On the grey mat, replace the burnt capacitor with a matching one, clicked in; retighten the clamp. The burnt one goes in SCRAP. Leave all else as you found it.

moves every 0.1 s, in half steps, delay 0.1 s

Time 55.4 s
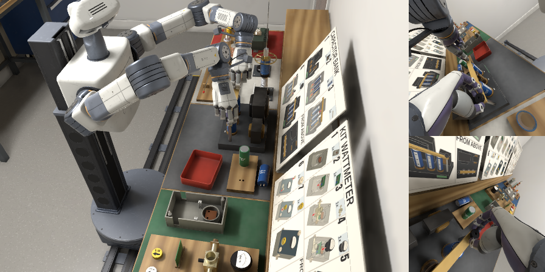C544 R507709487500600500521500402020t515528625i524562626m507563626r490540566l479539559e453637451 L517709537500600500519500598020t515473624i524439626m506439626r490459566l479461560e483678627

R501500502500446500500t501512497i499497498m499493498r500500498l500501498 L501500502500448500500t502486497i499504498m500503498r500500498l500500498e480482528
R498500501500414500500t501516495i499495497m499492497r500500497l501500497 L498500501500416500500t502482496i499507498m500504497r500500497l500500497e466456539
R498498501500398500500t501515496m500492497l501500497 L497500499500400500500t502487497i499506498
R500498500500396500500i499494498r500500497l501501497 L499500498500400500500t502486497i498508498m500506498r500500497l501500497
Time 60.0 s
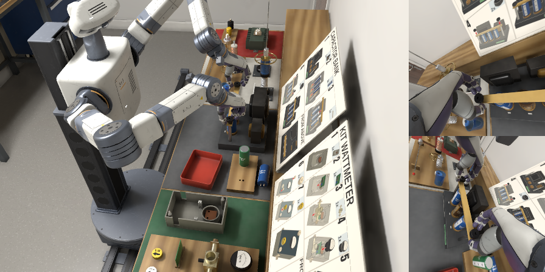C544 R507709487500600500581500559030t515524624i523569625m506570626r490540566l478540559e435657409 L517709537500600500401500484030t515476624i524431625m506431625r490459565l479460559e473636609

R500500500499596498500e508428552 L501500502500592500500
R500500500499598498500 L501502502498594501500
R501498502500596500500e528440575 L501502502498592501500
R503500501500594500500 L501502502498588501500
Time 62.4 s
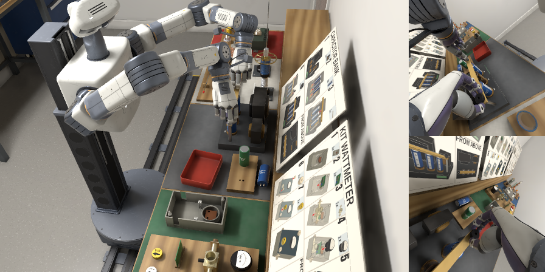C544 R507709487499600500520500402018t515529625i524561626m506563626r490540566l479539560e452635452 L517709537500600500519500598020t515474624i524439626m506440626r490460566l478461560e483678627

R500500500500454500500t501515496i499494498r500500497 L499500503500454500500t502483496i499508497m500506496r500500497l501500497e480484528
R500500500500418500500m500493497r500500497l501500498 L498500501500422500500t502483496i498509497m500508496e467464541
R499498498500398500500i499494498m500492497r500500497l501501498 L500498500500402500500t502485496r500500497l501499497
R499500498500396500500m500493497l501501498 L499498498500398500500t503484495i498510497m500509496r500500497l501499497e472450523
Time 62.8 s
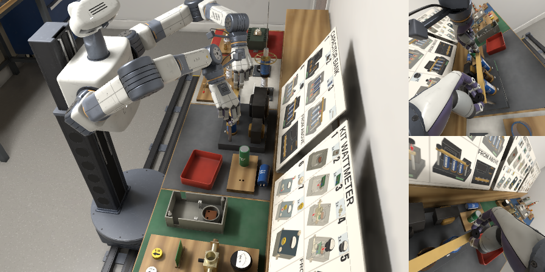C544 R507709488499600500557500418016t516530624i524561625m506562626r490540562l479540556e449634446 L517709537500600501481499598016t514471624i524439625m506440625r490460563l479461557e480675632

R500500500502398499500t500516495m500492497r500500497l500500498 L499500498500400500500r500500497
R500500500502396499500t499518494i499493497l500500498e455536405 L497500499499400498500r500500497l500500498
R499500498502396499500t499516495i499494498r500501497l500500498 L499500498499398498500t504484495r500500497l500500498
R500500500500398500500t499515495m500493497l500501498 L499498498500400500500e514450452
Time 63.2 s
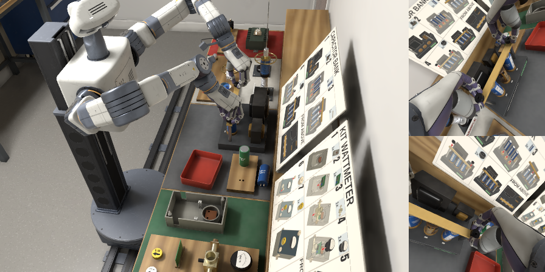C544 R507709488499600500597501476016t517530624i524561625m506562625r490540559l479540554e441639427 L517709537500600500423500564016t513471624i524440625m507440625r490460560l479460554e476666634

R502500499500402500500t499516495i499493498m499492497 L499498498500402500500m499509496r500499498l500499498
R502500499500406500500i499494498r499501499l500501498 L498498497502406499500
R502500499502408499500t500518494i499493498 L498500497502410499500e524458420
R502500499503408501500t500519494m500491496r500501499l500501499 L498500497502412499500t505484495r499499499l500499499e518450414
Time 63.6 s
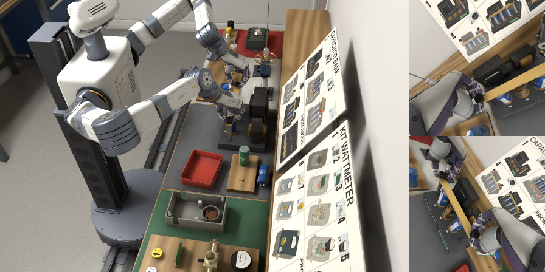C544 R507709488500600498591501541016t516530624i524560625m506562625r490541557l478541551e435650413 L517709537500600499400500503016t514471624i524440625m506440625r491459557l479459552e479657623

R503500498503408501500i498493498r500501499 L499498498500410500500
R503500498501408502500 L501498497501408502500e516468411
R502500499501404502500t499519494r500501499 L499500496501406502500r500499499e505458406
R503500501501396502500 L499500496503400501500e487438393
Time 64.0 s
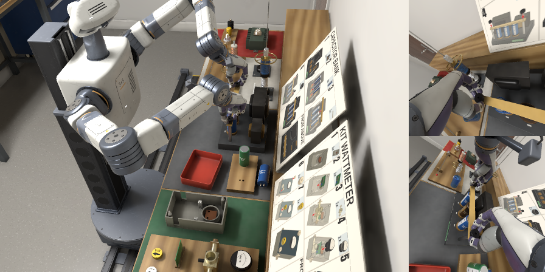C544 R507709487500600499549501587016t518530624i524561625m506561625r490542556l478542551e438662409 L517709538500600499417499444016t514471624i524440625m506440625r490458557l478458551e483650608

R503500501501384502500 L499498496503388501500e480438389
R503500501501376502500 L501498497501380502500e479454392
R503500501499372503500 L502498496500376500500
R501500502499384503500t497518494i499490497 L502498496500388500500e506510436
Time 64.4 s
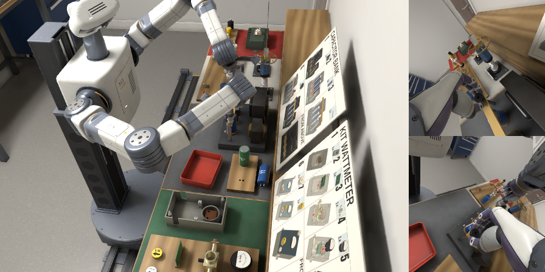C544 R507709487502600500472501596016t518531624i524562626m506562625r490543556l478542551e450671417 L517709538500600500479500402016t514470624i524439625m506440625r490458556l478458551e480639587

R502500503499406503500 L502500496500410500500
R501500502499424503500 L501500497500428500500e496500462
R501500502498432501500 L501500497500434500500e470470440
R501500502498450501500 L502498496500452500500e464464442
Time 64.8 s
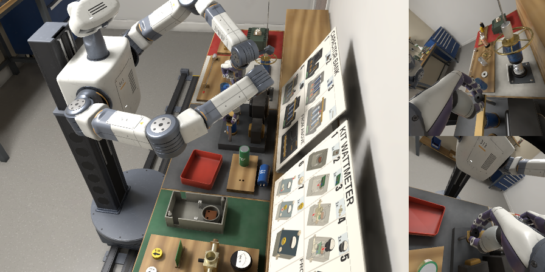C544 R507709487501600501421500561015t517531624i525562626m506562625r490543556l478542551e461674431 L516709537500600500539500408016t515470624i524439625m506440625r490458556l478458551e481641578

hold
hold
hold
R501500502498502501500t498512496i498494498m500494498 Lt503490498i498507498m500506498
R501500502498504501500t500503499i500499499m500499499 L503500498498504501500t501498500i500502500m500502500
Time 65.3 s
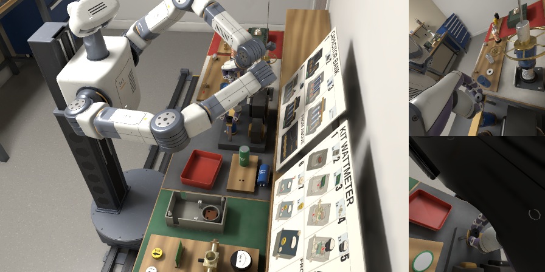C544 R507709487501600501412501547015t517531624i525561626m506562625r490543556l478542551e464673437 L516709537500600501553500415016t515470624i524439626m506440625r490458556l478458551e476636570

R501500502498508501500t500498500i500501500m500501500 L502500499498510501500t500502500i500499500m500499500e504502509
R501500502499520503500t500497500i500503500m500503500 L502500499500520500500t500504500i500497500m500497500e507506517
R501500502500558500500t499494500i500508500m500506500r500500501l500500501 L502500499500556500500t500506499i500492499m500492499r500500501l500500501e506502532
R500500500500600500500t498494500i499508500m500507500r500499504l500498504e449496419 L502500499500596500500t500505500i499492499m500492499r500500503l500500503
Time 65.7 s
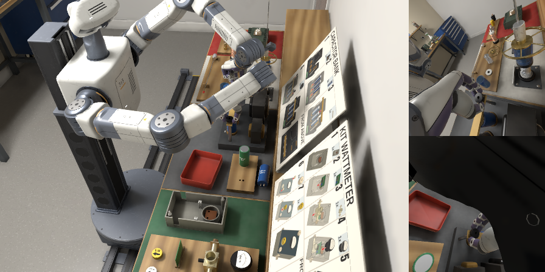C544 R507709487501600500415500553020t517529624i525564626m506564626r490543556l478542551e464673436 L517708537500600500547500412020t515472624i524437626m506437626r490458556l478458551e477637572

R497498499500624500500t499496500m500504500l500499503 L499498498500620500500t500501500i500495499r500501504l500501503
R494498499502628499500t499499500i499501500r500498506l500499504e421486406 L496498498500624500500i500499500m500498500r500502507l501502505e491482570
R497498499502626499500i500499500r500500504 L497498499500622500500r500501505l500501503
R501498502502622499500i500498500r500500504l501498504e421464435 L501500502500616500500t500500501l500500503
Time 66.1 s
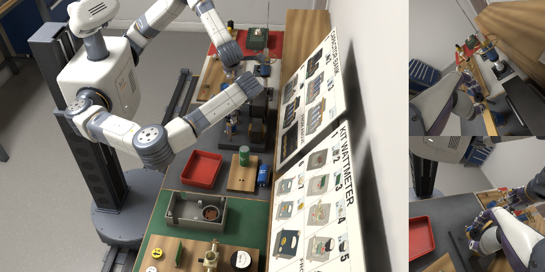C544 R507709487501600499475502597032t516524624i524571626m506570626r490541560l478541554e452672419 L517708537500600500475500403031t515476624i524430625m506430625r490459561l478460554e476633582

R499500503503614501500r500500502 L501500502499608498500m500501500r500500502l500500502
R497498502502604499500r500500502l501499503e441436476 L500500500499598498500r500500502
R498500501502598499500 L500500500500592500500
R500500500502594499500r500499502e466422510 L501500502500590500500r500500501l500500501
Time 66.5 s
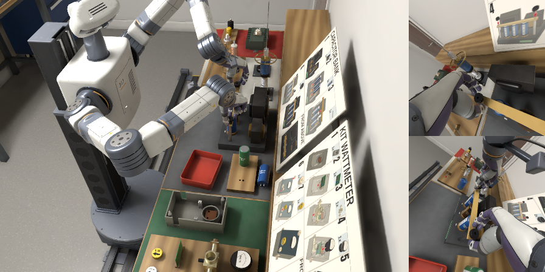C544 R507709487499600499551501586030t515524624i524569626m506570626r490541564l479539558e439663409 L517708537500600500415500447031t515476625i524430625m506431625r490460565l478460558e474633600

R500500500502592499500 L501500502498588501500
R499498503500592500500 L500500500498588501500e489538589
R499500503500596500500 L501502502500592500500l501501501
R500500500500598500500 L501502502500594500500
